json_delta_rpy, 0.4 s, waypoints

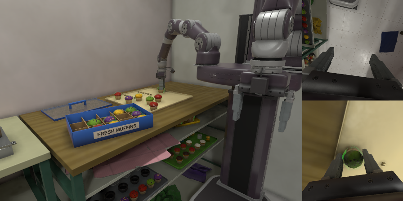R -108 -637 48, 0 0 -100, 88 48 0, 52. L 465 175 173, 0 0 -100, 0 100 0, 94. Base. Camera 967 282 358, -69 -67 -28, -69 72 -2

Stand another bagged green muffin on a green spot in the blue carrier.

{"right": {"position": {"x": 6.2, "y": 1.2, "z": 57.4}, "rotation": {"roll": -0.1, "pitch": 0.0, "yaw": 0.0}, "grip": 0.52}, "left": {"position": {"x": -0.1, "y": -0.1, "z": 0.1}}}
